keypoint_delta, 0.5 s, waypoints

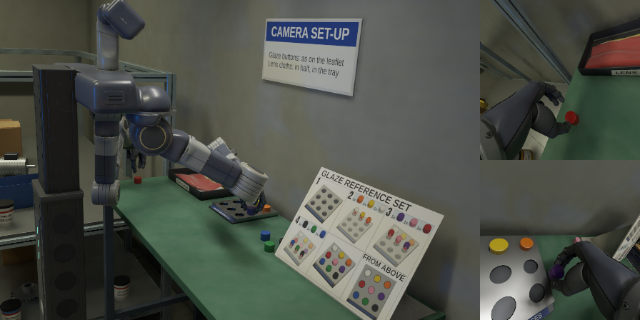R 75 569 1494, 7 100 5, 97 -5 -23, 26, tips 15 25 124, 24 66 125, 7 67 125, -10 42 58, -22 41 52. L -401 558 1863, 7 100 4, -24 6 -97, 43, tips 15 -18 125, 24 -76 126, 6 -76 126, -10 -40 66, -22 -39 60. Base. Camera 627, 2 26 97, 100 -6 0

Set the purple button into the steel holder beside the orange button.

R507504550514499497486500504t501507499i500497499m500497499r500500500l500500500 L500500500499500496501500505t500500500i500500500m500500500r500500500l500500500 B500500500
